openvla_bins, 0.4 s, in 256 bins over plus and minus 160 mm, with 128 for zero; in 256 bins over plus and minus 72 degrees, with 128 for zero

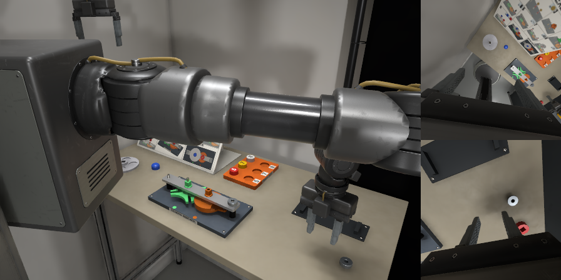R 266 222 725, 2 91 42, 74 27 -62, 48. L -337 -300 932, 2 91 42, 99 5 -16, 110. Base. Camera 586, -2 -91 -42

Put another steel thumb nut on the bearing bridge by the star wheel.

160 147 114 127 103 117 110 128 128 128 128 128 128 255 128 128 128
